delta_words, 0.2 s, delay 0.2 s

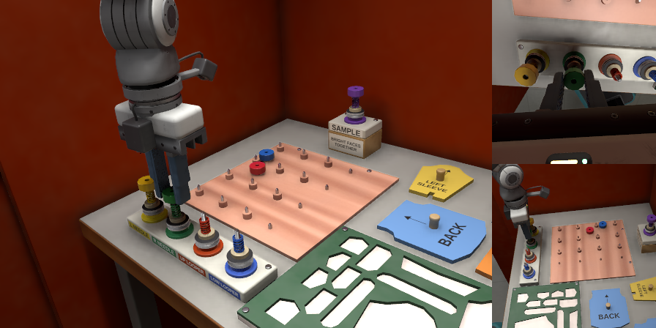R -125 290 516, 0 100 0, 81 1 -59, 26. Base. Camera 368, -4 45 89, 100 9 0

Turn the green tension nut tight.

R right 0 cw 50 close 9 B500500500
